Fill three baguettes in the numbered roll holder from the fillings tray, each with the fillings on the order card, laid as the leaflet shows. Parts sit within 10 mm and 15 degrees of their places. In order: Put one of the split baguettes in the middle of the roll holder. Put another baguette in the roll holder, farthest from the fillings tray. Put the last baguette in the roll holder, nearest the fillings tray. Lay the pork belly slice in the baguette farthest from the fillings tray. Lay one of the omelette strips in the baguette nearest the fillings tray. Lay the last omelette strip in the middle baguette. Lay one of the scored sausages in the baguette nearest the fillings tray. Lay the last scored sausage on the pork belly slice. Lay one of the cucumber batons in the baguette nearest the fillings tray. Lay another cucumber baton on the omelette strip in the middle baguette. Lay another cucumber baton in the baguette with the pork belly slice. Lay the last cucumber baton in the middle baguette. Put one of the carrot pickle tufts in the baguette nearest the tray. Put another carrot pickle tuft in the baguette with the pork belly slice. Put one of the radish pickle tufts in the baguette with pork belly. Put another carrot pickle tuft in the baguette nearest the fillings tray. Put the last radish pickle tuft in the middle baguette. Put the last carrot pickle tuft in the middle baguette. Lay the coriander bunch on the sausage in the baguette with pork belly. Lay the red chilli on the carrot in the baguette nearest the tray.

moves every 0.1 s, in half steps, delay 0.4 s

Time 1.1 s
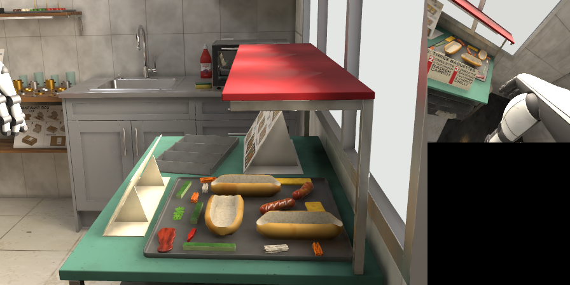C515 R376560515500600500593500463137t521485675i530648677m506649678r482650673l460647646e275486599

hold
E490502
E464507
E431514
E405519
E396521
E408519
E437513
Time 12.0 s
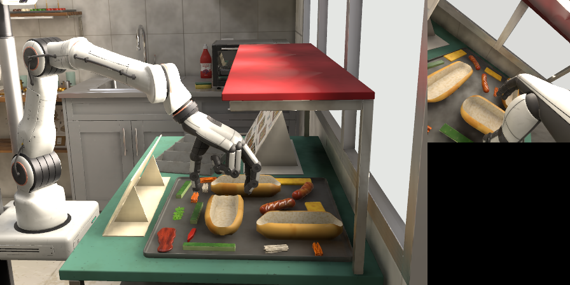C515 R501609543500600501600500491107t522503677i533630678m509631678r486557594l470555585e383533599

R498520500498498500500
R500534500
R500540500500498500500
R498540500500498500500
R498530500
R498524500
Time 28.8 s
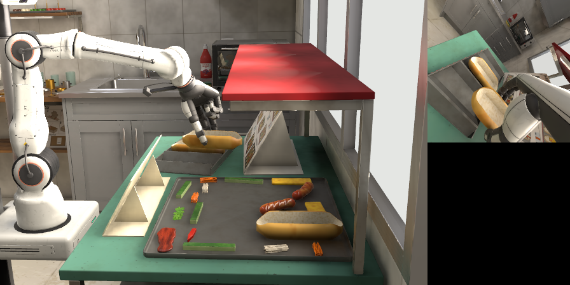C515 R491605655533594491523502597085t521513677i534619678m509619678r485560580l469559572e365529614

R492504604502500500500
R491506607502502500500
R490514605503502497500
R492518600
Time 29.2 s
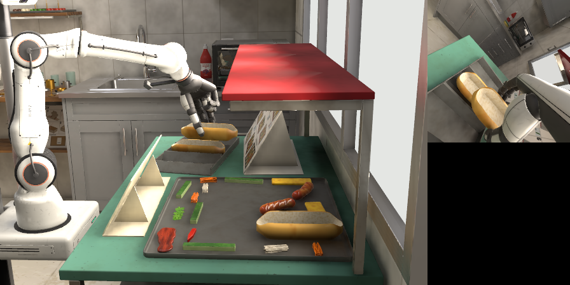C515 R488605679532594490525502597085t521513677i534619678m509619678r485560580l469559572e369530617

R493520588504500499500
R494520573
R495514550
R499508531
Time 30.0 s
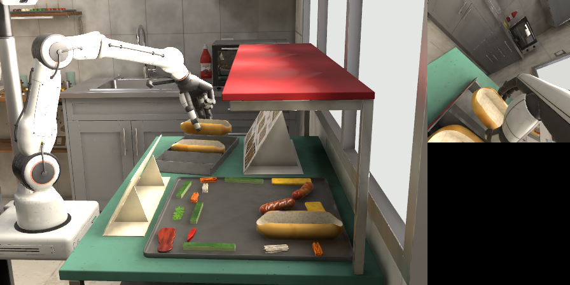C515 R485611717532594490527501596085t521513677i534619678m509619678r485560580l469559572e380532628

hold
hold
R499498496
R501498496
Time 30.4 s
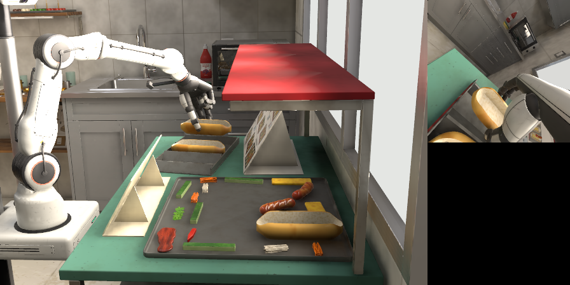C515 R485612718532594491527500596085t521513677i534619678m509619678r485560580l469559572e380532628

hold
hold
hold
R495512495500504498500
R490526492500508498500
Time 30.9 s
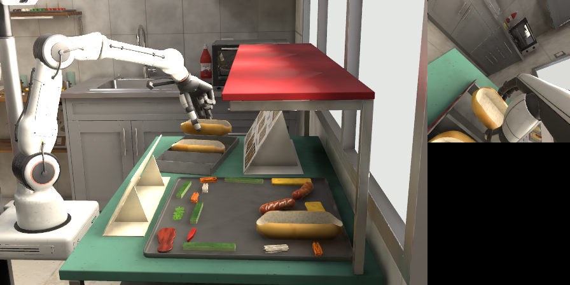C515 R486612718532594491527500596085t521513677i534619678m509619678r485560580l469559572e380532628

R490532494
R495530497
R498530498
R500524498t499507500i500497500m500496500
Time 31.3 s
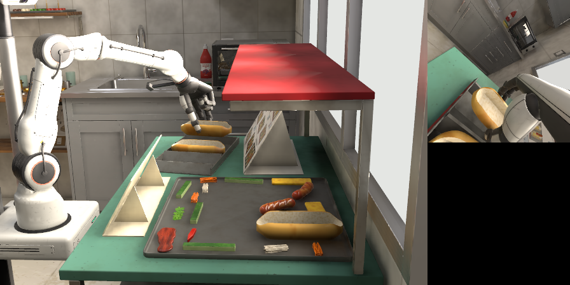C515 R485615717533594490530500596085t521513677i534619678m509619678r485560580l469559572e379532628

R500512498t500502500i500499500m500499500
Rt500499500i500501500m500501500
Ri500502500
Rt500499500i500503500m500502500
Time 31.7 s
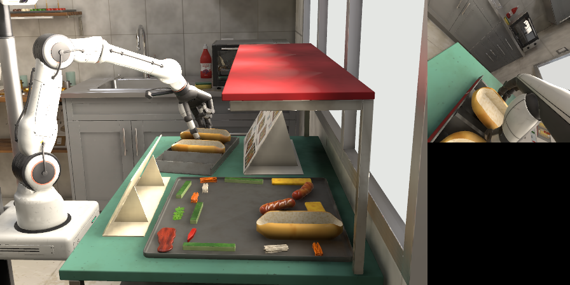C515 R484621717533594489530500595085t521513677i534619678m509619678r485560580l469559572e380532628

Rt500498500i500504500m500503500
R498500498t500497500i500506500m500504500
Rt501497500i500507500
Rt501497500i501508500
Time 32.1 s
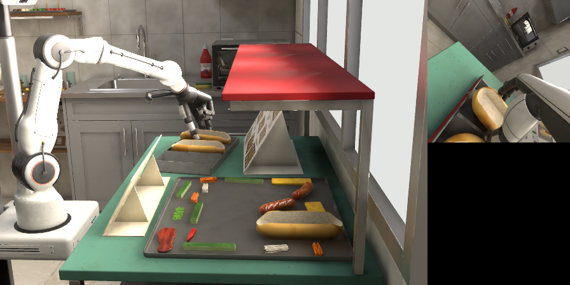C515 R484622717533594490530500595088t521511677i533619678m509621678r485560580l469559572e380532628

Rt501497500i501509500r501500500l499500500
Rt501497500i501510500
Rt501497500i501511500
Rt501497500i501512500
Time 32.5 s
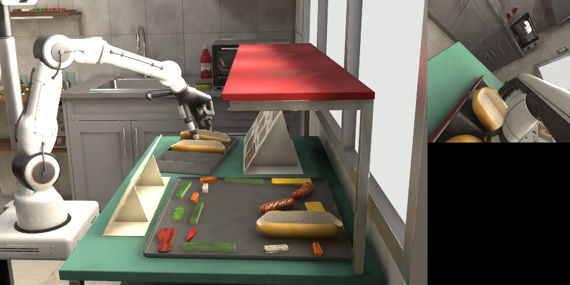C515 R484622716533594490530500595092t521509677i533620678m509625678r485560580l469559572e380532628

Rr499500500l501500500
Ri501513499
Rt500497500i502514499
Ri502515498
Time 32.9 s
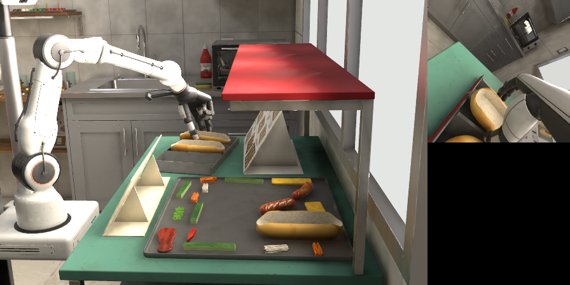C515 R484622716533594490530500595093t521508677i533620679m509625678r487560580l468559572e380532628

R500500500t500496500i502516498
R498488500500502500500i502517498
R498474500502504500500t500494499i501519498m500503500r500499502l501500502
R498466498504508499500t500491499i501518498m500505500r500498506l501497504
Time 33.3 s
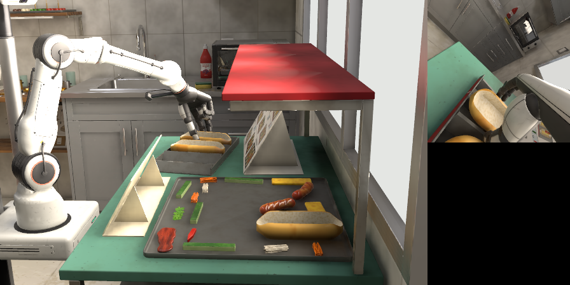C515 R484622716533594489530500595093t521508677i533620679m509625678r486560580l468559572e380532628

R497466488502512502500t500497500i499497501m500505500r500499505l501497508
R501470475503516505500i499491501r500498509l501499505
R506476462506522507500t500503500l501500503
R514480442508528508500i500496500r500499507l501500502
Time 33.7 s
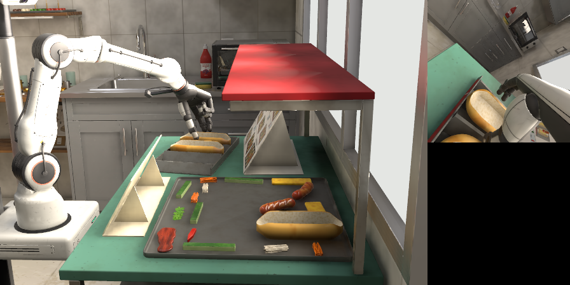C515 R484618716532594489532500595107t521504676i535638677m509626678r486559581l469559573e379532628

R520486426510530508500t500501500r500500503l500500502
R524492415512532508500r500500502l500500502
R526494412510534506500l500500502
R525496410510534506500
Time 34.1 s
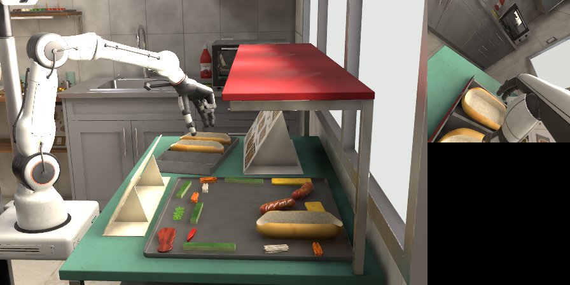C515 R485612708526596489548497588107t521503676i534631678m509630678r486557591l469556580e375531624

R525498410510534506500l501500502
R523498411509534504500l501499501
R525498408509534502500l501499501
R525498408511532502500
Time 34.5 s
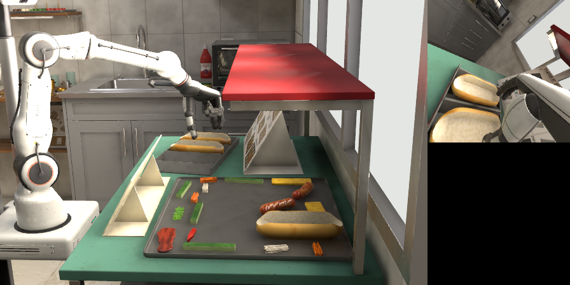C515 R490611692519598492566493575107t521503677i534631678m509630678r486557593l469556583e372530620

R523498409511532502500
R523498409508534500500
R523498411508534500500
R523498409508534500500
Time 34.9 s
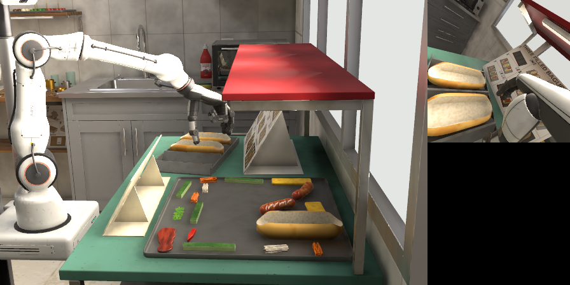C515 R496611670513599498585489552107t521503677i534631678m509630678r486557594l470555584e367529616

R522498407510534498500
R522498407509534496500
R520496407507534496500
R520498407507532496500
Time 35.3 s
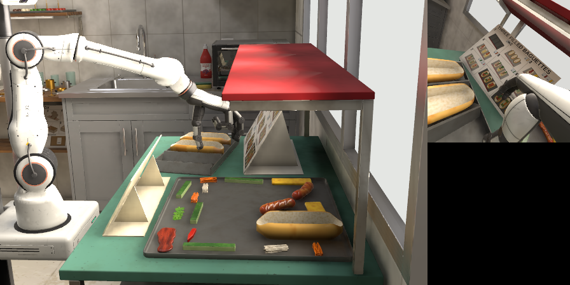C515 R500611653513599503594487530107t521503677i534631678m509630678r486557594l470555584e364529614

R520498407507532494500
R520496405507534494500
R520494403507534494500
R520496403507534492500
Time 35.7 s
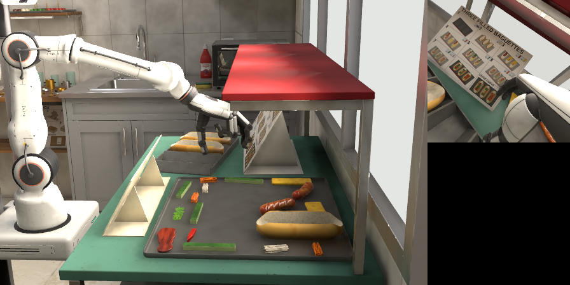C515 R506611631516598509599483501107t521503677i534631678m509630678r486557594l470555584e363529614

R520496403504532491500
R519496402504532491500
R520494397506534490500
R522494397504534491500
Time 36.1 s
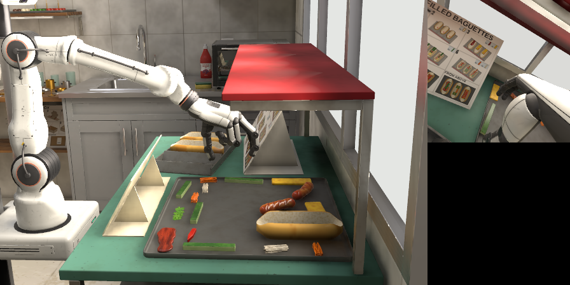C515 R510610613522597512596481477107t521503677i534631678m509630678r486557594l470555584e363529614

R522496395504534491500
R522496395504532491500
R521496393504534491500
R522498397505534493500
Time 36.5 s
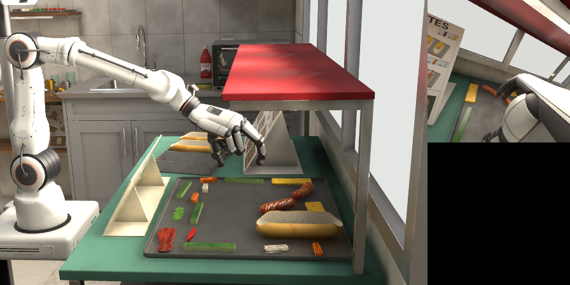C515 R516609588532594511584477450106t521503677i534630678m509630678r486557594l470555584e368529612

R522500397505534493500
R523500399506534490500
R523502403506534490500
R525504410507532492500
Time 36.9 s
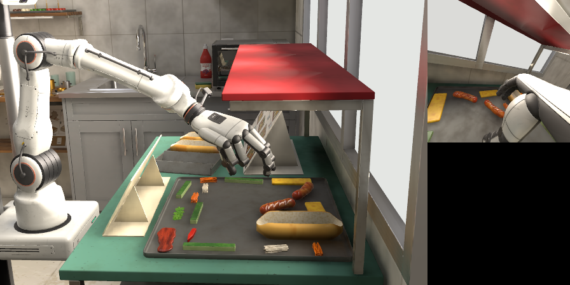C515 R521609566539592507568477430106t521503677i534630678m509630678r486557594l470555584e375530609

R525506419509532494500
R525508427509534494500
R523508436508534492500
R524510443510534492500
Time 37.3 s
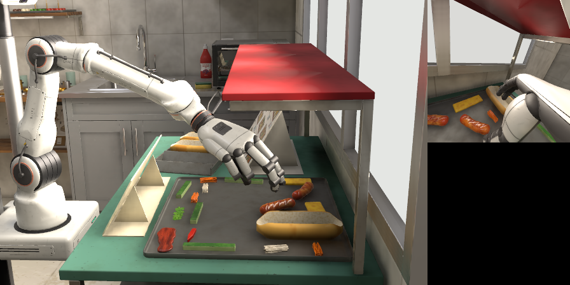C515 R527610545545589503547479415106t521503677i534630678m509630678r486557594l470555584e385533604

R524512452512532491500
R524512462512532491500
R523512466512532491500
R519512475512528491500
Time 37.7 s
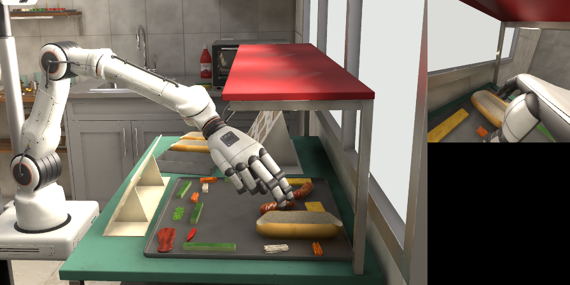C515 R532612530550587500523486404106t521503677i534630678m509630678r486557594l470555584e396538599

R515510482509522494500
R512506489505516495500
R508504492505512495500
hold
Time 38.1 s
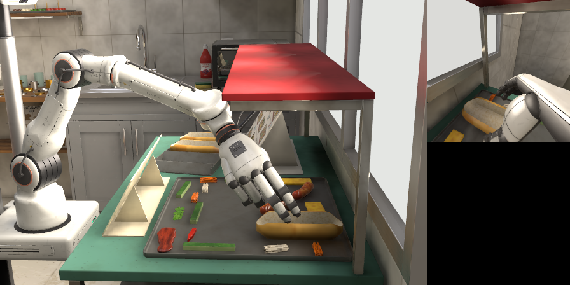C515 R538615522555584497500496400106t521503677i534630678m509630678r486557594l470555584e405543596

hold
hold
hold
hold
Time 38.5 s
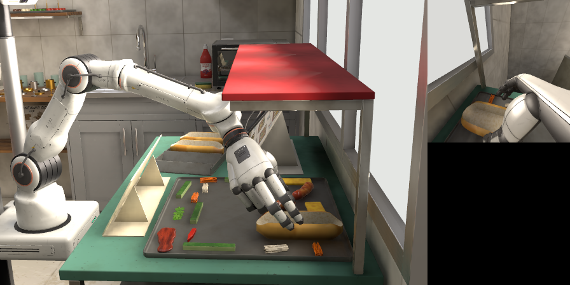C515 R540616520557582495491501400106t521503677i534630678m509630678r486557594l470555584e408545595

R498498502
R497498505
hold
R498498500
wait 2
R511502502499498506500
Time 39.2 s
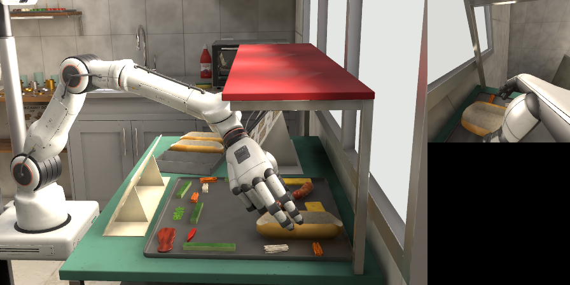C515 R540616520557582495491500400106t521503677i534630678m509630678r486557594l470555584e408545595

R523508501500498510500
R527516500501498512500
R520518500501498514500
R511518502501498512500
R502520502500500510500
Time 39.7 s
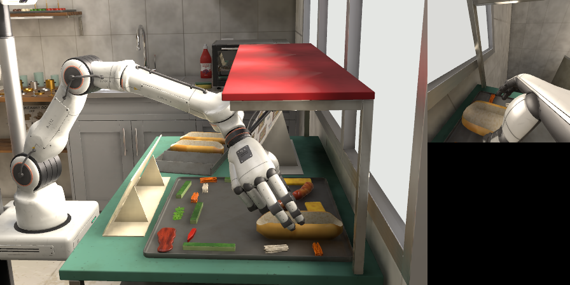C515 R542617520554584496492500400106t521503677i534630678m509630678r486557594l470555584e411547594

R500518500500500508500
R500514500502500508500
hold
hold
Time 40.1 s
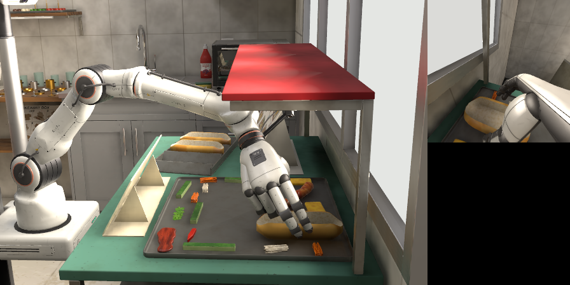C515 R545622520545589497493500400106t521503677i534630678m509630678r486557594l470555584e418553592

hold
R498498502t500506500i500493500m500495500
Rt500511500i500487500m500489500
Rt500512500i500486500m500488500
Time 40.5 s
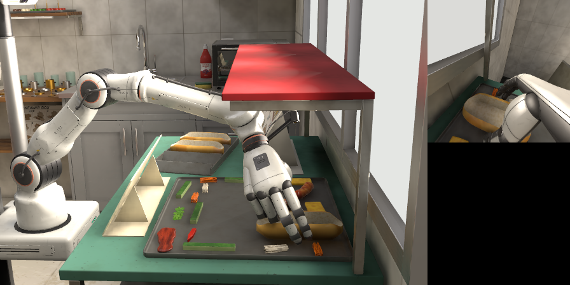C515 R545625520542591498493501400106t521503677i534630678m509630678r486557594l470555584e420555592

Rt500511500i500487500m500488500
Rt500498500i499500500m500488500
Rt501503500i499499500m500500499
Rt501508500i499498500m500501499r500501497l500500498
Rt500515500i500495500m500501499r500500496l501500496
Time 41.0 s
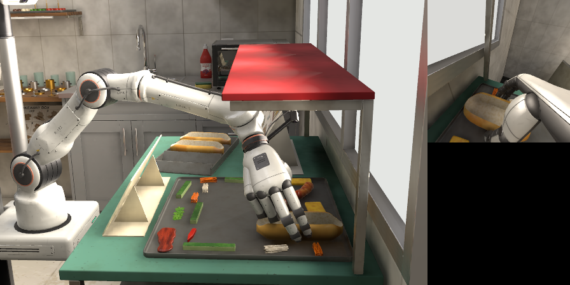C515 R545625520542591498493501400088t521510677i534620678m509619678r486557594l470555584e420555592

Rt500511500m500497499r500500496l501501496
Rt500511500i500493500m500495500r500500496l501501496
Rt501510500r500500496l501501496
Rr500501496
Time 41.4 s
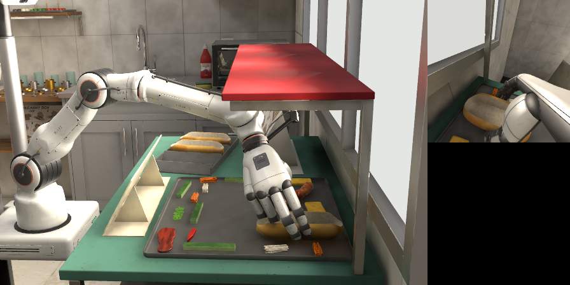C515 R545625520542591498493501400087t522511677i534619678m509618678r486557592l470556583e420555592

Rr500501496l500501497
R498494500498500498500r500501496l500501497
R497486503493500495500
R490478510490500492500i499494500r499501497l500501497
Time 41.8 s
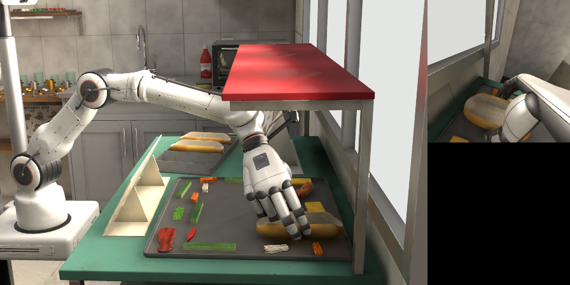C515 R545625520542591498493501400085t521512677i534619678m509618678r486557587l470557578e420555592

R482472518490500490500
R472472529490500492500
R464474541490500494500r500502499l500501499
R456474559493500495500
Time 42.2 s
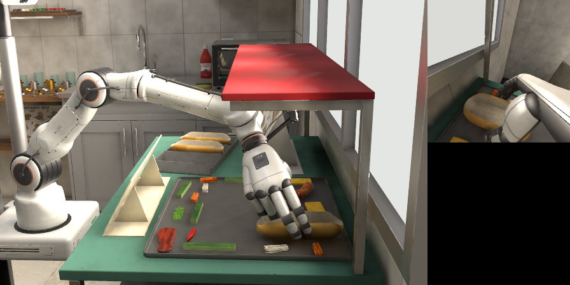C515 R545623520544590495493497400085t521512677i534618678m509617678r486558582l470558574e417552593

R451474574496502499500
R451476585496504501500r499502499
R453482592
R456488596500502502500
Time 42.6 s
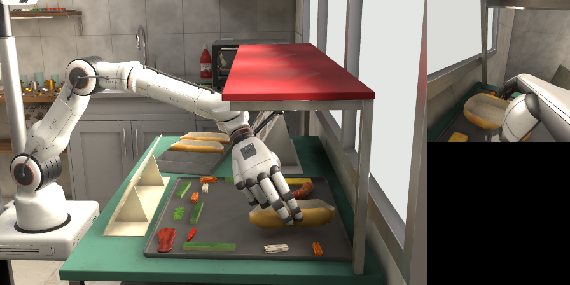C515 R540618526549586489493491401085t521512677i534618678m509617678r486559580l469559573e410545598

R458494597501502504500
R460498597501502504500
R462500597503502503500
R462500597503504503500
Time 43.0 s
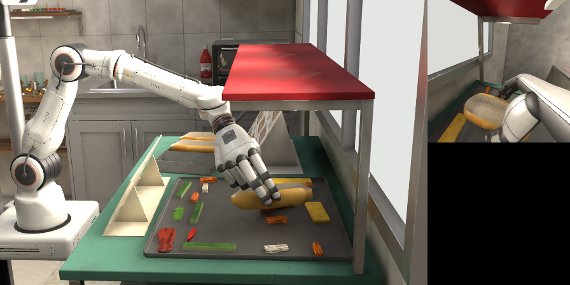C515 R529613544550585485491487401085t521512677i534618678m509617678r486561579l469560572e398537606

R461498599503504505500
R461498601503504505500
R462496597503504505500
R462496598
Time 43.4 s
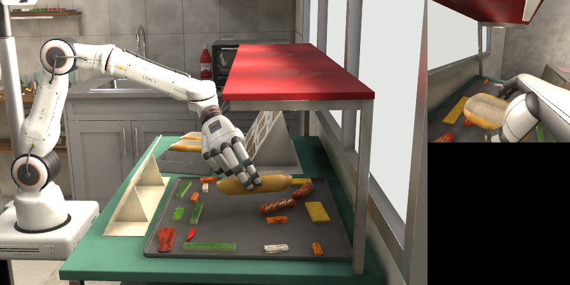C515 R520613565549585483489487401085t521512677i534618678m509617678r485561579l469560572e389534613

R462492598505502505500
R460492597505504505500
R462492597505506505500
R461490599506506507500
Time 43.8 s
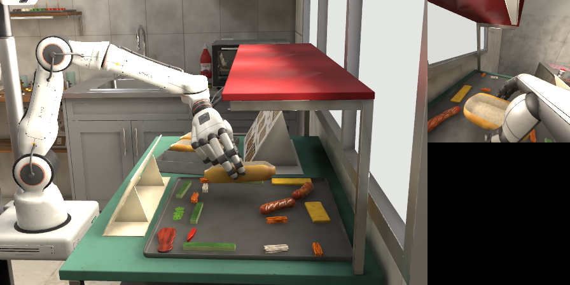C515 R511612589547587482486487402085t521512677i534618678m509617678r485561579l469560572e383532618

R460492597508504507500
R457494593507504505500
R453494594507506505500
R451498593509506504500
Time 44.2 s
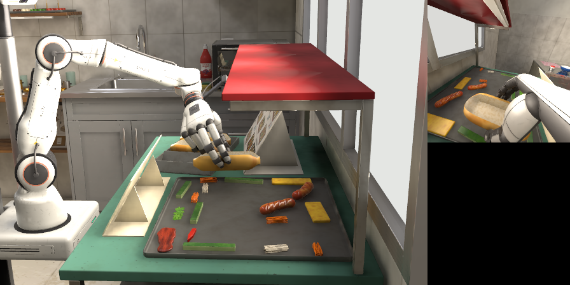C515 R502610611544588481482488402085t521512677i534618678m509617678r485561579l469560572e382532622

R448500589509504504500
R443504586509504502500
R441506585509504502500
R443508576509504502500
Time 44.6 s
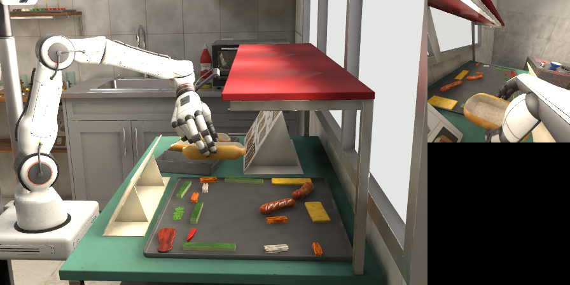C515 R493609631542589483478491403085t521512677i534618678m509617678r485561579l469560572e382532626

R449508565509504502500
R459508548507504503500
R471506535
R484504520505500503500
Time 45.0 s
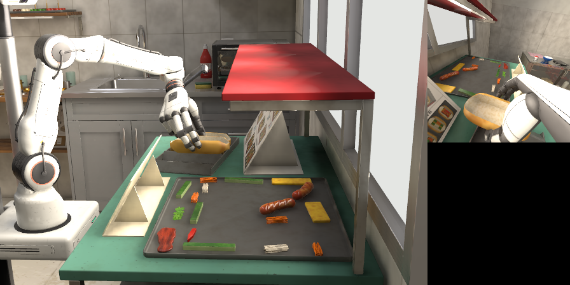C515 R481609650541590485475496403085t521512677i534618678m509617678r485561579l469560572e380533630

R493502508
R498498500502500502500
hold
hold
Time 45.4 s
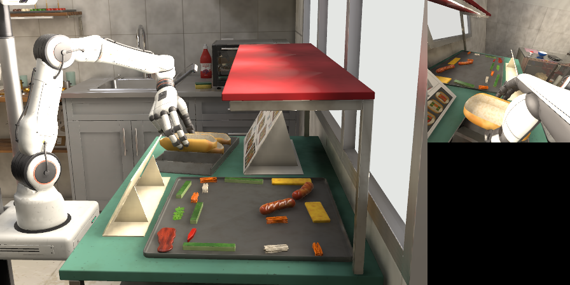C515 R473611660541590487473498404085t521512677i534618678m509617678r485561579l469560572e379533631

R498500498
R498502498
R497514497
R497526495
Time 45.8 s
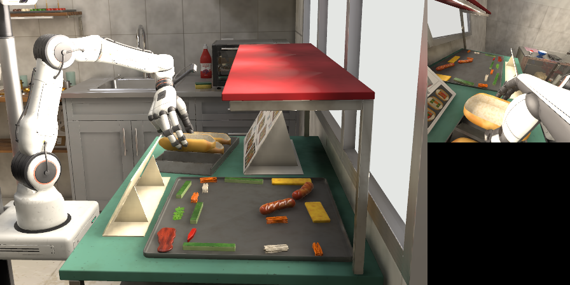C515 R473611661540591488473499404085t521512677i534618678m509617678r485561579l469560572e379533631

R497532495
R497532497t502511500
R498530498
R500522498t502508500i500495500m500497499
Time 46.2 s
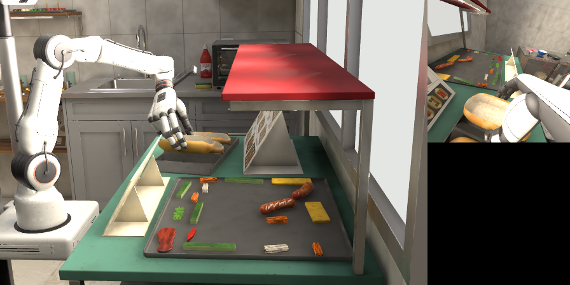C515 R472614660540591488473499404085t521512677i534618678m509617678r485561579l469560572e379533631

R500512498t500502500i500498500m500499500
Rt499499500i500501500m500501500
Rt499499500m500502501
Rt499499500i500502500m500503500
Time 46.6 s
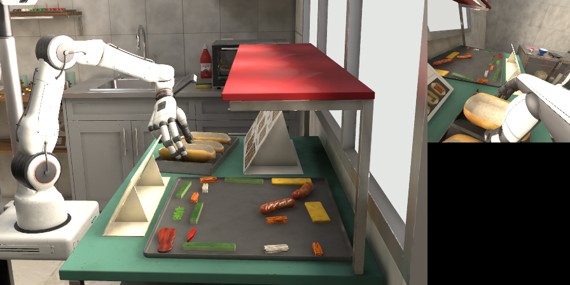C515 R472621660540591488473499404085t522512677i534618678m509617678r485561579l469560572e381533633

Rt500499500i500503500m500504500
Rt500497500i500505500m500509500r500499502l500499502
Rt500496500m499510501
Ri500503500m499512501r500497508l501497507
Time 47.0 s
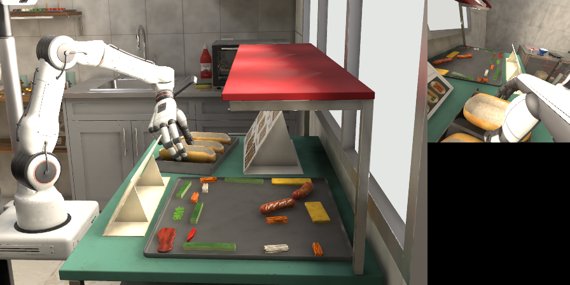C515 R472622660540591488473499404088t521509677i534620678m509617678r485561579l469560572e381534633

Rm499512501r500498505l502496506
Rm499513501r501496506l501498507
Rm500513501r500498505l501499505
Rm500514501l500501504
